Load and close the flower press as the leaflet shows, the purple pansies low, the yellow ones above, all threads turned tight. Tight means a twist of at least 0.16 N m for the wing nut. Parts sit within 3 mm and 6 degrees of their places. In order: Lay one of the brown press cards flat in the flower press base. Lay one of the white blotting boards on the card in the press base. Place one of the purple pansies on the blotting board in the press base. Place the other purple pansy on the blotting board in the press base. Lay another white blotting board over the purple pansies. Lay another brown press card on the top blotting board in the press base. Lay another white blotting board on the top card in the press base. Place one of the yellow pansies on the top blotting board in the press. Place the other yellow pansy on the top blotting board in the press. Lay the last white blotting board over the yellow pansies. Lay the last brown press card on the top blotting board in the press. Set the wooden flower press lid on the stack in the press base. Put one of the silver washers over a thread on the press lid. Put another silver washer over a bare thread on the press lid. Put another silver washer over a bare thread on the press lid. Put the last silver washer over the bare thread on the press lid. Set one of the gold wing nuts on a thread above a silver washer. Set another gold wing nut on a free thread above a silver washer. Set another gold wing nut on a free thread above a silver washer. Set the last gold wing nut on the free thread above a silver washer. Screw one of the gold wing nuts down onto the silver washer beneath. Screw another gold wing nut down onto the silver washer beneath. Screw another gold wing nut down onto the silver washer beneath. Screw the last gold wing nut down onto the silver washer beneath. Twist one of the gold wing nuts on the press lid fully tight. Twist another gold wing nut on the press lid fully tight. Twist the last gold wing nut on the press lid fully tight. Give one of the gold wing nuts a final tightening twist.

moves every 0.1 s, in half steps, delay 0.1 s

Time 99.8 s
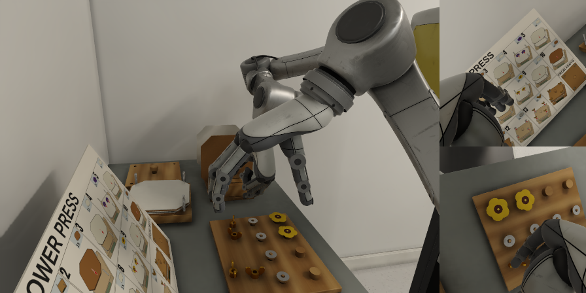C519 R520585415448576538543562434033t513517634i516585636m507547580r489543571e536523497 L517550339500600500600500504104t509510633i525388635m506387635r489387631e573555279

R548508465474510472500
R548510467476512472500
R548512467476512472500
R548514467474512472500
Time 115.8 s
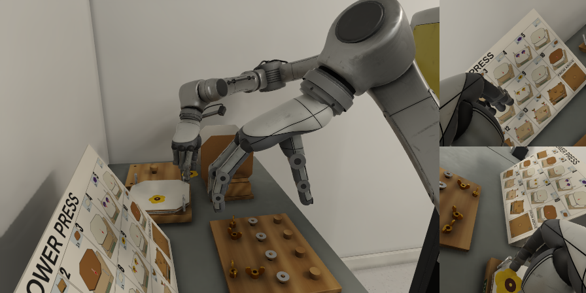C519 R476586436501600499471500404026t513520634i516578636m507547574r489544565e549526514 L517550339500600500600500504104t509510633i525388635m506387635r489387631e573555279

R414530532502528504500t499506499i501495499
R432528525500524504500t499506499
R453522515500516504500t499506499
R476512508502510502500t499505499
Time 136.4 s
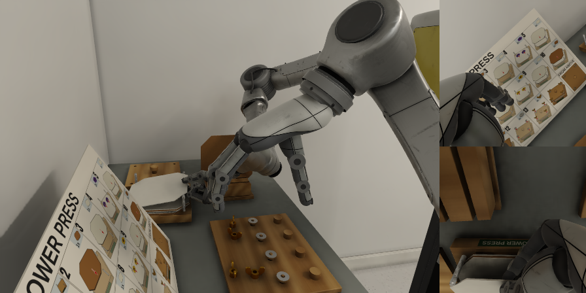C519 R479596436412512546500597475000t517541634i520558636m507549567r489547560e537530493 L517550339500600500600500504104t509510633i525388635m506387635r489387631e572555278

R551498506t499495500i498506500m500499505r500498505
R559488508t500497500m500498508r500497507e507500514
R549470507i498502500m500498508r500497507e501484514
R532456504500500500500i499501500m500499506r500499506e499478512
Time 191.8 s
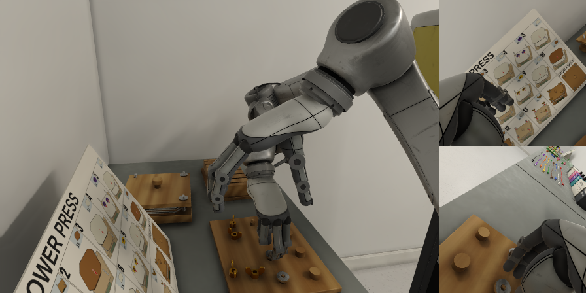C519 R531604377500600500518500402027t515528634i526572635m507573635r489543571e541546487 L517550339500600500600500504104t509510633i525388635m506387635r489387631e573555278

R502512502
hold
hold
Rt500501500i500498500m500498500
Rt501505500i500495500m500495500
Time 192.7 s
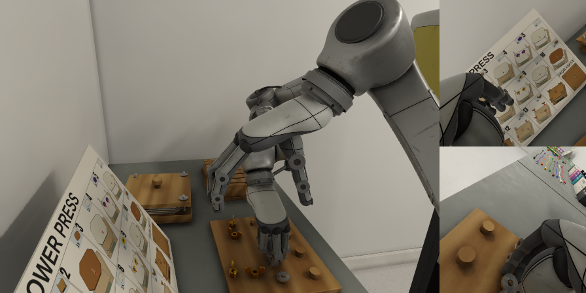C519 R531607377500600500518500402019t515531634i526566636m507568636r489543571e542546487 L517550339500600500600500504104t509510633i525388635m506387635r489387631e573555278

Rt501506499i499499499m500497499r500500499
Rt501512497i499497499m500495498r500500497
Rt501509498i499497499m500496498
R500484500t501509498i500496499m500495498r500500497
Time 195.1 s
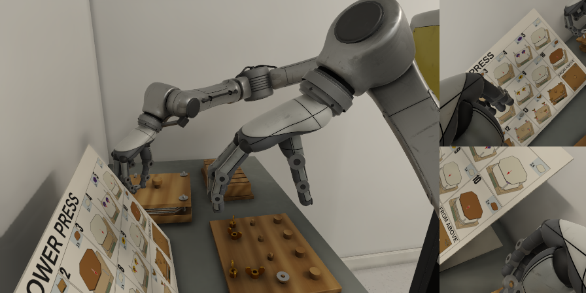C519 R446585412501600500427500431015t516534634i526564635m507567636r489546560e533528485 L517550339500600500600500504104t509510633i525388635m506387635r489387631e573555278

R465500515502512502500t500511497
R486500507t500511497
Rt500507498i499499500m500494498
R502498502t500507498
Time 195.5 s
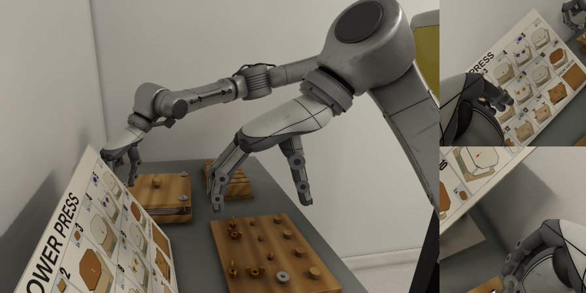C519 R441585414501600500424501435016t516533634i526564635m507567636r489546560e532527482 L517550339500600500600500504104t509510633i525388635m506387635r489387631e573555278

R502498500500500502500t500508498
R502498500t500508498
Rt500508498
R504500502t500508498
R504508502t500508498
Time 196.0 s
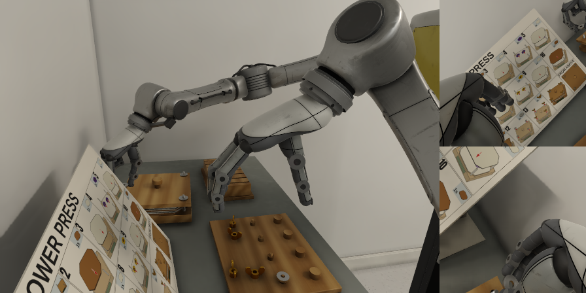C519 R441585414500600501424500435016t516533634i525565635m507567636r489546560e532527482 L517550339500600500600500504104t509510633i525388635m506387635r489387631e573555278

R506520500t500508498
R506528500t499508498
R506532500t499508498
R506526500t499508498
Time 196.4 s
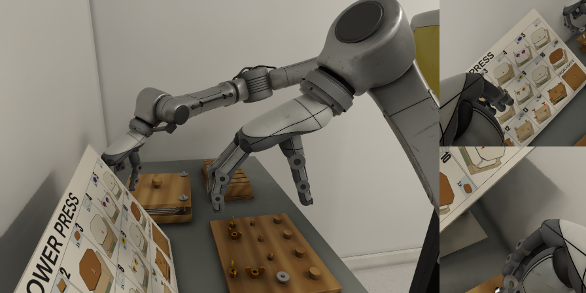C519 R442590414500600501424500435016t516533634i525565635m507567636r489546560e532531481 L517550339500600500600500504104t509510633i525388635m506387635r489387631e573555278

R504518500t499508498
R502510502t499508498
R502508502t499508498
Rt499508498
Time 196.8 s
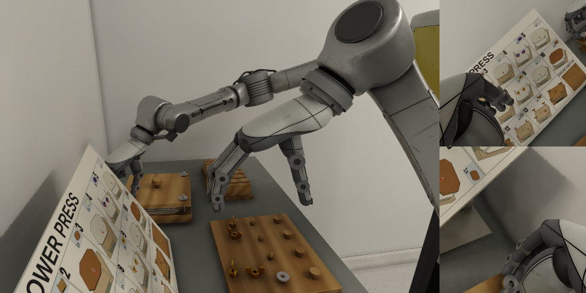C519 R442594414500600501424500435016t516533634i525565635m507567636r489546560e533532480 L517550339500600500600500504104t509510633i525388635m506387635r489387631e573555278

Rt499508498
Rt499508498
Rt499508498
Rt499506499m500496498
Rt500502500i500499500m500498500
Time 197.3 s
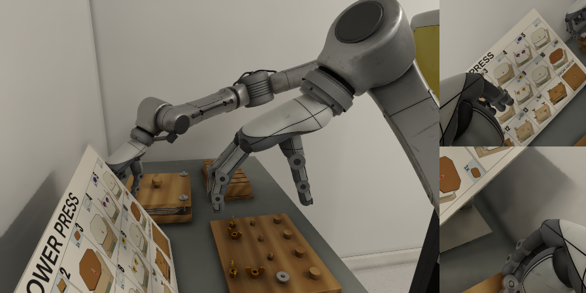C519 R442594414500600501424500435016t516533634i525565635m507567636r489546560e533532480 L517550339500600500600500504104t509510633i525388635m506387635r489387631e573555278

Rt500500499i500501500m500501500
Rt500499500
Ri500502500m500501500
Rt500499500m500502500
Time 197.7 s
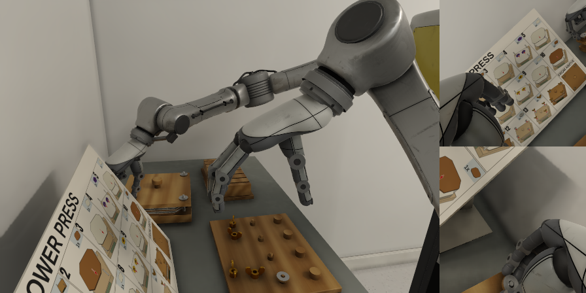C519 R442594414500600501424500435019t515531634i525566635m507568636r489546560e533532480 L517550339500600500600500504104t509510633i525388635m506387635r489387631e573555278

Rt500497500i500503500m500504500
Rt499495500i500506500m500506500r500499503
Rm500505500r500498506
Rt499497500r500497507
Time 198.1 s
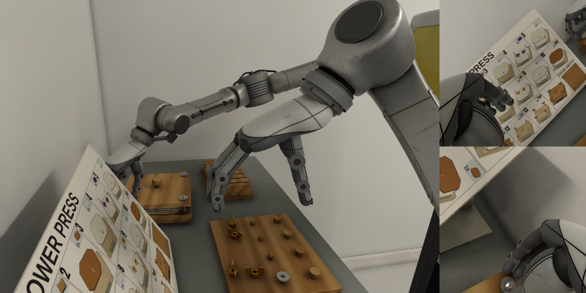C519 R442594414500600501424500435028t515528634i525572635m507574636r489545564e533532480 L517550339500600500600500504104t509510633i525388635m506387635r489387631e573555278

Rt500498500r500499506
Rm500499500r500500504
R504494500r500500503
R504488500m500498500
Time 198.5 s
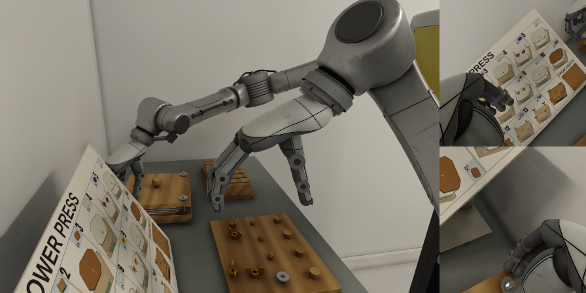C519 R442594414500600501424500435030t515526634i525573635m507574636r489544570e533532480 L517550339500600500600500504104t509510633i525388635m506387635r489387631e573555278

R502480502t500501500
R502468502t500502500
R504458500t500502500
R514452493500490500500t500502500
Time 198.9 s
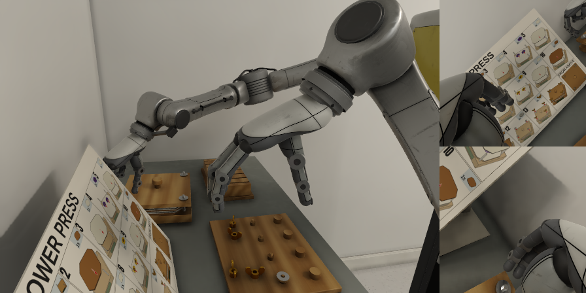C519 R442588414500600501424500436028t515528634i525573635m507572636r489543571e532530482 L517550339500600500600500504104t509510633i525388635m506387635r489387631e573555278

R529452486500478500500
R552460474500468498500
R573468461498462498500
R589478452498460500500e503490520
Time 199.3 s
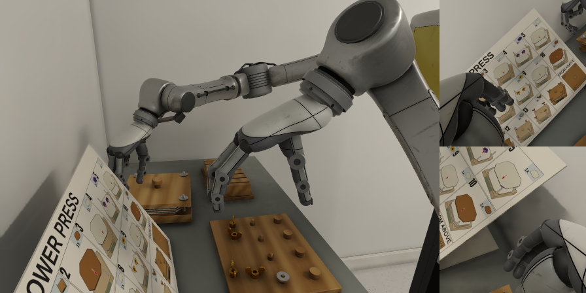C519 R451580408500600500438500421027t515529634i525573635m507572636r489543571e533526487 L517550339500600500600500504104t509510633i525388635m506387635r489387631e573555278

R596488447500460498500
R600494447500460498500
R602498443500458498500
R602500443500460498500
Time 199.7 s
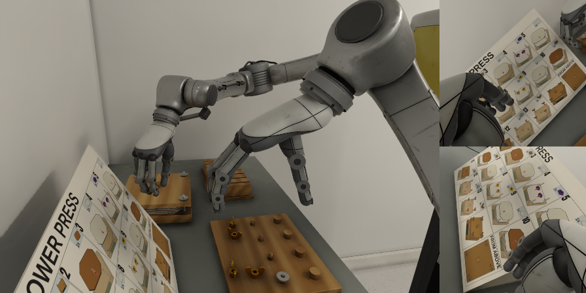C519 R471578397499600500464500407027t515529634i525573635m507572636r489543571e534526490 L517550339500600500600500504104t509510633i525388635m506387635r489387631e573555278

R604500442500460498500
R606502442498460498500
R604502442498462498500
R602506443500464496500
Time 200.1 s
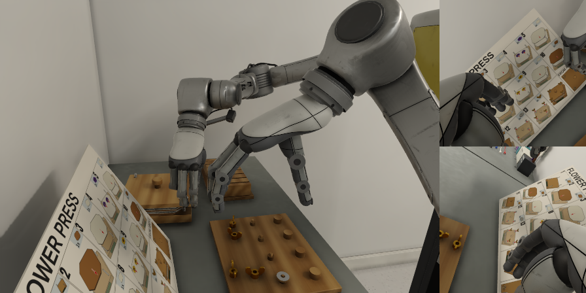C519 R492579385499600500491500400027t515529634i525573635m507572636r489543571e534528488 L517550339500600500600500504104t509510633i525388635m506387635r489387631e573555278

R602512443500466498500
R602520445500470498500e494514466
R600526447500476498500
R597536449500484498500
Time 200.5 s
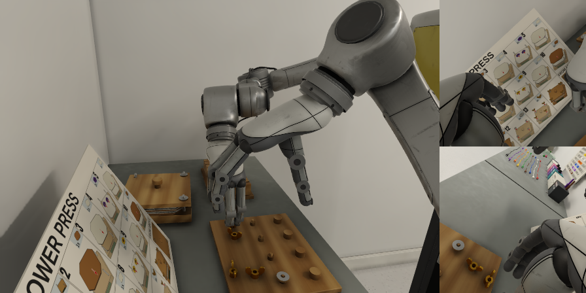C519 R513583373500600500513500401027t515529634i525573635m507572636r489543571e533531481 L517550339500600500600500504104t509510633i525388635m506387635r489387631e573555278

R593548451500490498500
R581552456
R570548463498498500500
R550536474
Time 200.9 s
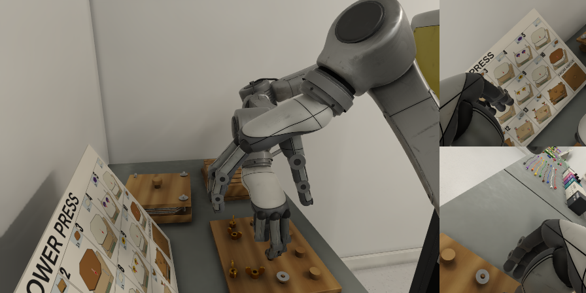C519 R530593363500600500517500402027t515529634i525573635m507572636r489543571e535542474 L517550339500600500600500504104t509510633i525388635m506387635r489387631e573555278

R533524484
R518512493
R508502499
hold
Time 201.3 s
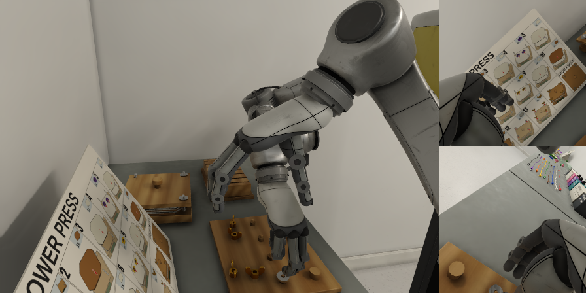C519 R535597360500600500518500402027t515529634i525573635m507572636r489543571e537545472 L517550339500600500600500504104t509510633i525388635m506387635r489387631e573555278

hold
R500510502
R500524504
R500536504500500502500
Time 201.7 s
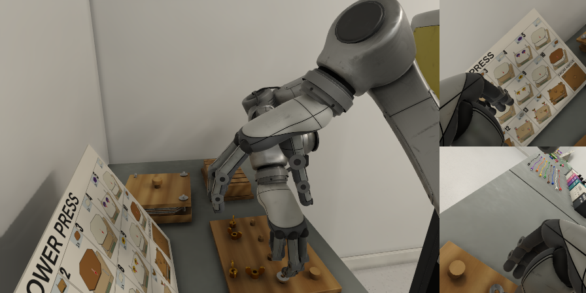C519 R535599361500600500518500402027t515529634i525573635m507572636r489543571e537547472 L517550339500600500600500504104t509510633i525388635m506387635r489387631e573555278

R500538504
R500532502
R500524502
R502514502
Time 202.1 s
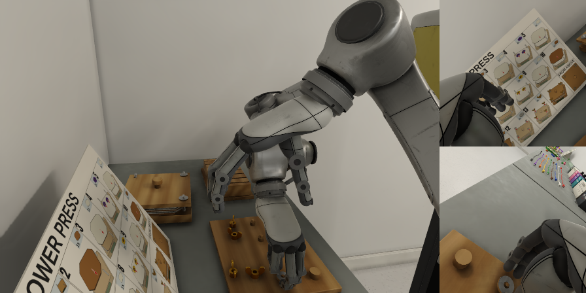C519 R534606361500600500518500402027t515529634i525573635m507572636r489543571e539550472 L517550339500600500600500504104t509510633i525388635m506387635r489387631e573555278

hold
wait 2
Rt501503500i500496500m500496500
Rt501505500i500495500m500494500
Ri500495500m500494500
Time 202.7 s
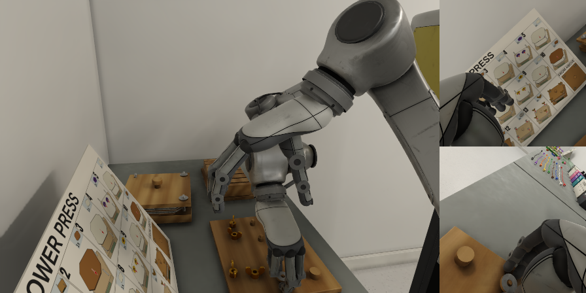C519 R534607361500600500518500402023t515531634i525570636m507570636r489543571e540551472 L517550339500600500600500504104t509510633i525388635m506387635r489387631e573555278

Rt500499500i500495500m500494500
Rt500499500i500494500m500499499
Rt501505499i500499500m500498499
Rt501512497i500499499m500497498r500500498
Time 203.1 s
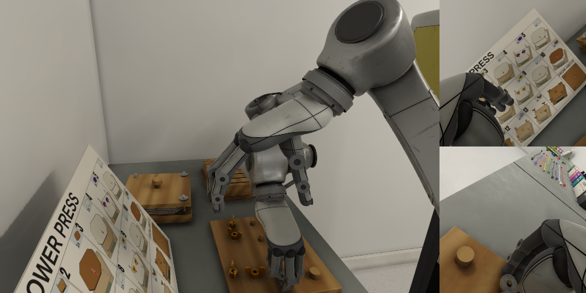C519 R534607361500600500518500402019t515530635i526565636m507566636r489543571e540550472 L517550339500600500600500504104t509510633i525388635m506387635r489387631e573555278

Rt501512497r500500497
R502490502t501509498m499496498r500500497
R502474502t501508498i499496498m499495498r500500497
R491458513500504500500t501508498r500500497
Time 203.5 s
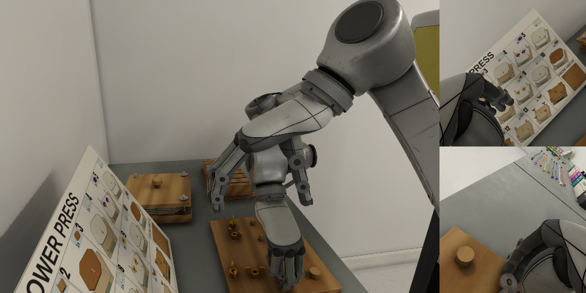C519 R534606361500600500518500402017t516533634i526567636m507566635r489543568e539549472 L517550339500600500600500504104t509510633i525388635m506387635r489387631e573555278

R470450532500514500500t501508498r500500497
R449446550500522500500t501509498r500501497
R436446563500526500500t501509498r500501497
R431446567500528500500t501509498r500501497
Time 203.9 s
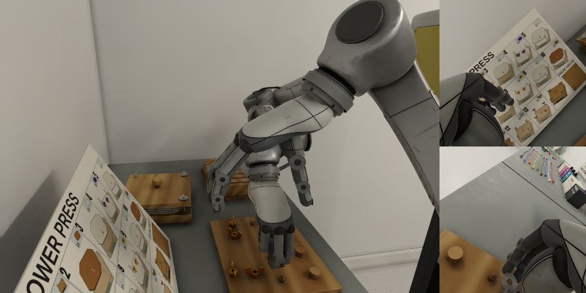C519 R527595368500600500506500400017t516533634i526567635m506566635r489544564e538544481 L517550339500600500600500504104t509510633i525388635m506387635r489387631e573555278

R429448569500530500500t501510498i499495499
R429452569500530500500t501510497m500495498r500501498
R427458571500530500500t501511497i499494499
R425464573500530500500t500511497r500502499
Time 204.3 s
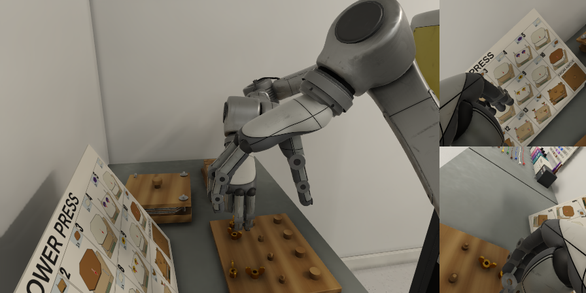C519 R511585383500600500485500401016t516534634i525567635m506566635r489545561e539537493 L517550339500600500600500504104t509510633i525388635m506387635r489387631e573555278

R423468574502530500500t500510497m500494498
R423472574502530500500t500510497
R421474574500530502500t500510497i499494498
R421478576500530502500t500511497m500495498
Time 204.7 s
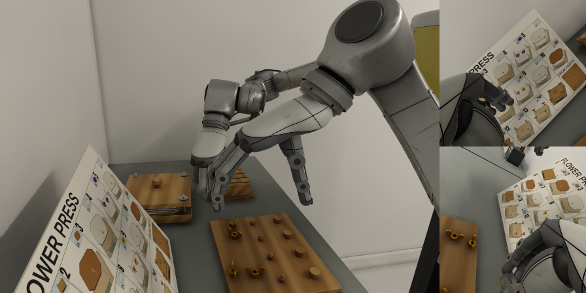C519 R494579398500600500463500407016t516533634i525567636m506565635r489547560e542532502 L517550339500600500600500504104t509510633i525388635m506387635r489387631e573555278

R423482576500530500500t500511497
R421486576500530500500t500511497
R421488576502530502500t500511497
R421492576502532502500t500511497
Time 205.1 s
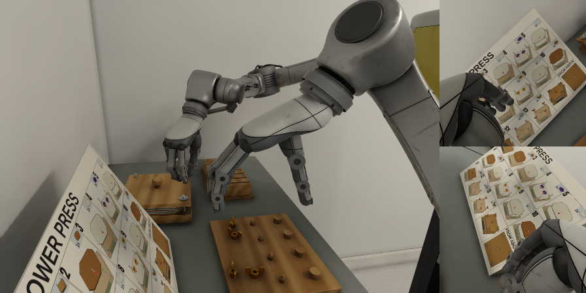C519 R477576414501600499444500417016t516533634i525567635m507565635r489547560e543528507 L517550339500600500600500504104t509510633i525388635m506387635r489387631e573555278

R421496576500532502500t500511497
R421502574500530502500t500511497
R421510574500530502500t500511497
R423516574500530502500t500511497e491496489
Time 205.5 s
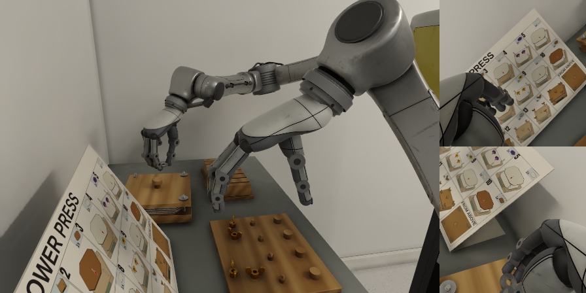C519 R460576430500600500427500432016t516533634i525567635m507565635r489547560e543527507 L517550339500600500600500504104t509510633i525388635m506387635r489387631e573555278

R423526574502530502500t500511497
R427528567502530502500t500511497
R436530559502526502500t500511497
R451524546500520502500t500511497
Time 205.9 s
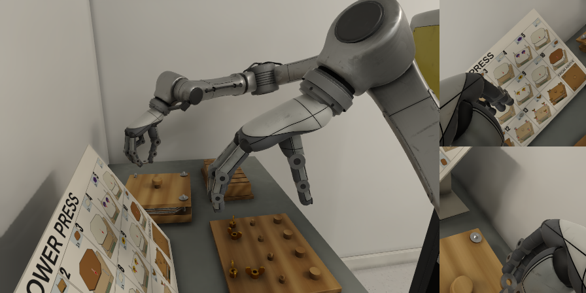C519 R444581445501600500414501449016t516533634i525567635m507565635r489547560e541528503 L517550339500600500600500504104t509510633i525388635m506387635r489387631e573555278

R466516532500514502500t500511497
R483508517502508502500t500511497
R494502506502504502500t500511497
Rt499511497
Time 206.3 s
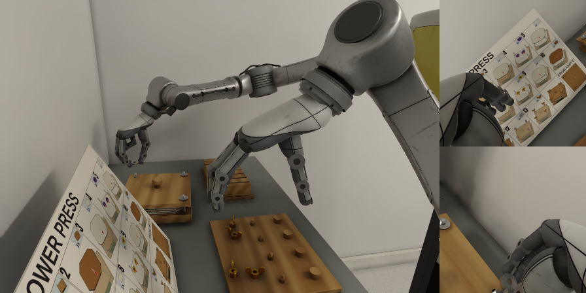C519 R437584452501600500410501457016t516533634i525567635m507565635r489547560e540529501 L517550339500600500600500504104t509510633i525388635m506387635r489387631e573555278

Rt499511497
Rt499511497
Rt499511497
Rt499511497
R504498498t499511497
Rt499511497
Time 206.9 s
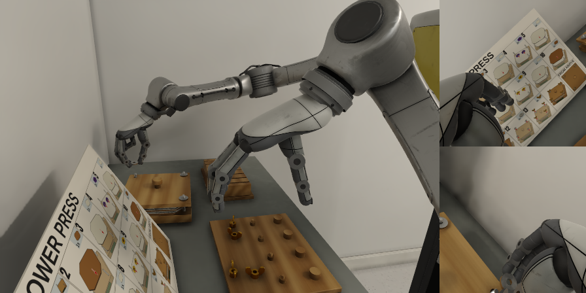C519 R437585451500600500409500458016t516533634i525567635m507565635r489547560e540529501 L517550339500600500600500504104t509510633i525388635m506387635r489387631e573555278

Rt499511497
Rt499511497
Rt499511497
R502500500t499511497
R502510500t499511497
R502520502t499511497
R502528502t499511497
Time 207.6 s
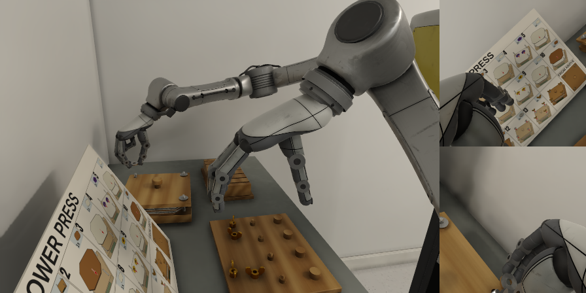C519 R437586451500600500409500458016t516533634i525567635m507565635r489547560e540530500 L517550339500600500600500504104t509510633i525388635m506387635r489387631e573555278

R502532502t499510497
R502528502t499510497i499494498
R502518500t499511497
R504510500t499511497m500496498
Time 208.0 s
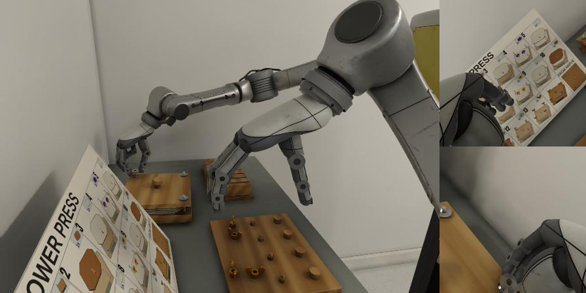C519 R437593452500600500409500458016t516533634i525566635m507565635r489547560e540533498 L517550339500600500600500504104t509510633i525388635m506387635r489387631e573555278

R504508500t499511497
Rt499511497
R502500500t499511497
Rt499511497
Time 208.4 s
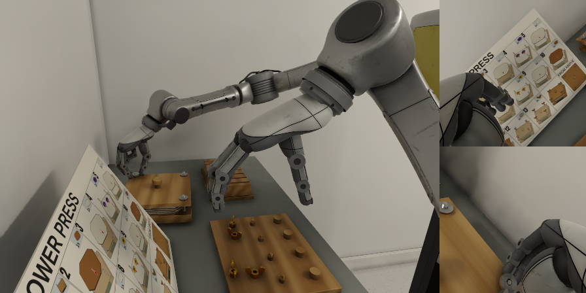C519 R437594452500600500409500458016t516533634i525566635m507565635r489547560e540534498 L517550339500600500600500504104t509510633i525388635m506387635r489387631e573555278

Rt499511497
Rt499508498i499496499m500497499
Rt500503500i500499500m500499500
Rt500499500i500501500m500501500
hold
Rt500499500i500501500
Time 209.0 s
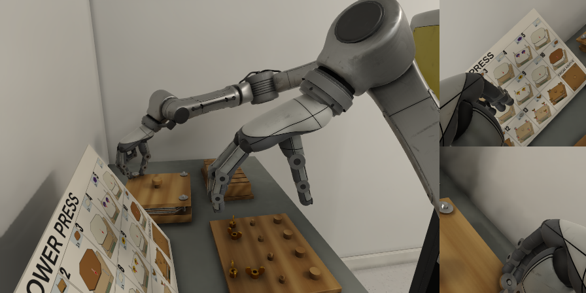C519 R437594452500600500409500458019t515532634i525568636m507566635r489547560e540534498 L517550339500600500600500504104t509510633i525388635m506387635r489387631e573555278

Rt500499500m500501500
Rt499497500i500503500m500503500
Rt499496500i500504500m500504500
Rt499495500i500504500m500502500
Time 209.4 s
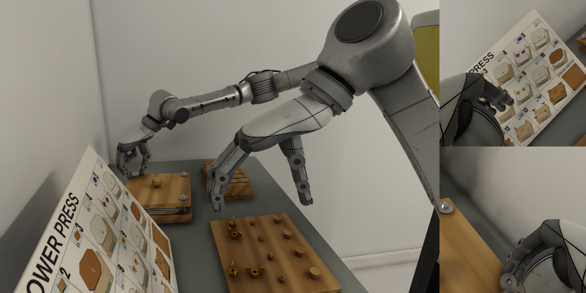C519 R437594452500600500409500458022t515531634i525570635m507569635r489547560e540534498 L517550339500600500600500504104t509510633i525388635m506387635r489387631e573555278

hold
Ri500502500
hold
R502496500
R502488500
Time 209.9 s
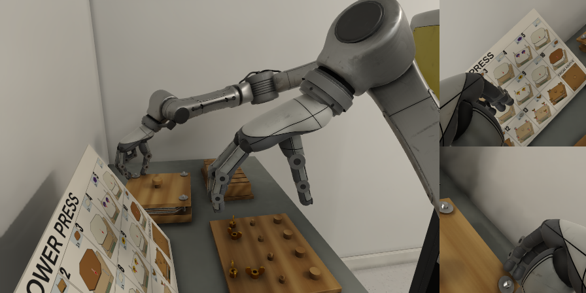C519 R437594452500600500409500458028t515527634i525573635m507570635r489547560e540534498 L517550339500600500600500504104t509510633i525388635m506387635r489387631e573555278

R502478500i500499500
R502468500t500502500i500499500m500502500r500498504
R508460497r500497507
R529462486500504500500m500502500r500497507
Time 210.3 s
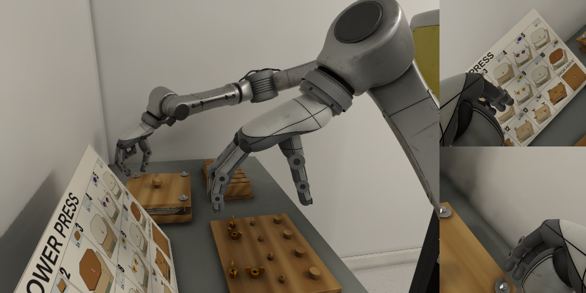C519 R437590452500600500409500458028t515527634i525572635m507571635r489545563e540531500 L517550339500600500600500504104t509510633i525388635m506387635r489387631e573555278

R554470472500508500500r500499506
R575474457500510500500m500501500r500500504
R589474450498510500500e524510532
R594478445498512500500
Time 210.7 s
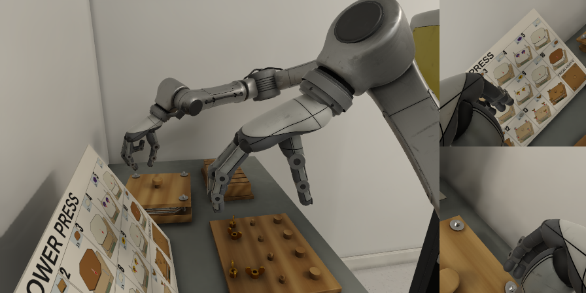C519 R449583445499600500407500463028t515528634i525572635m507573635r489544570e546533508 L517550339500600500600500504104t509510633i525388635m506387635r489387631e573555278

R596482443500512498500r500500501
R596488443500512498500
R598496443500512498500
R598502443500512498500
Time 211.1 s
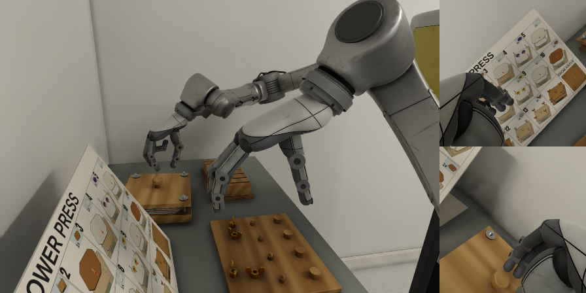C519 R469580433499600500404499471028t515528634i525572635m507573635r489544571e550538510 L517550339500600500600500504104t509510633i525388635m506387635r489387631e573555278

R598508443500512498500e507534483
R598516443500512498500e504536478
R596522443500512498500
R594530445502512498500
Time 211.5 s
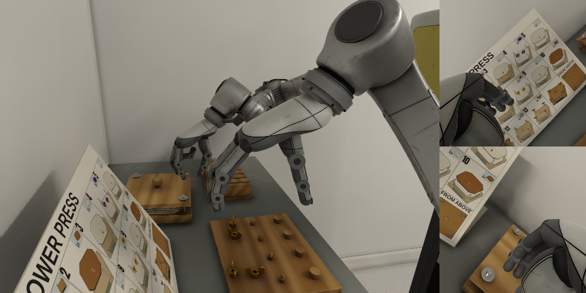C519 R489582421499600500402499480028t515528634i525572635m507573635r489544571e552546506 L517550339500600500600500504104t509510633i525388635m506387635r489387631e573555278

R590538447502512498500
R583542452500510498500
R569540459500508500500
R550530472500506500500
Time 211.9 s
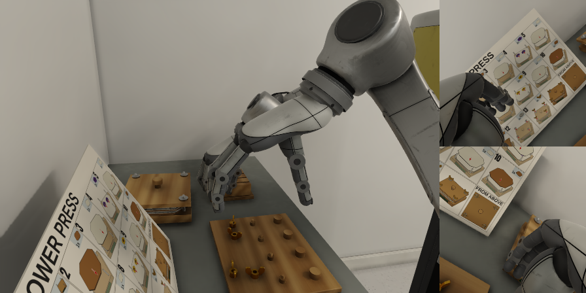C519 R507590411499600500401499489028t515528634i525572635m507573635r489544571e555558498 L517550339500600500600500504104t509510633i525388635m506387635r489387631e572555278

R533520482500504498500e505518480
R517510491500502498500e499504490
hold
hold
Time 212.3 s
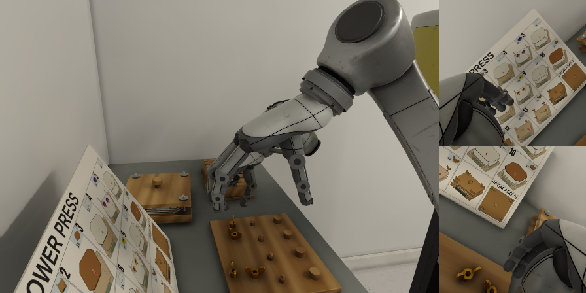C519 R512594407499600500400499491028t515528634i525572635m507573635r489544571e556561495 L517550339500600500600500504104t509510633i525388635m506387635r489387631e573555278

hold
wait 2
R500498504
hold
hold
